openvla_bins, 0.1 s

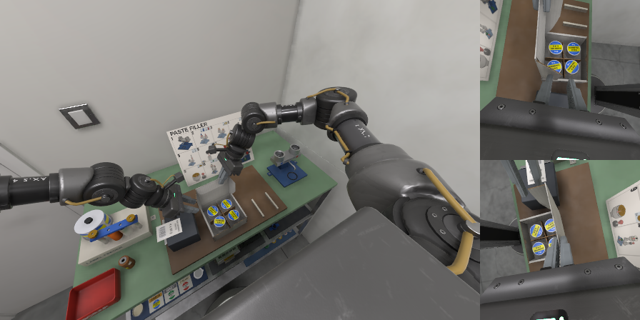R -78 83 651, -42 79 45, -49 -61 62, 4. L -172 172 599, 54 41 73, 38 66 -65, 29. Base. Camera 711, 0 -71 -71

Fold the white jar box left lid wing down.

128 129 128 128 128 128 0 131 127 129 128 128 128 66 128 128 128
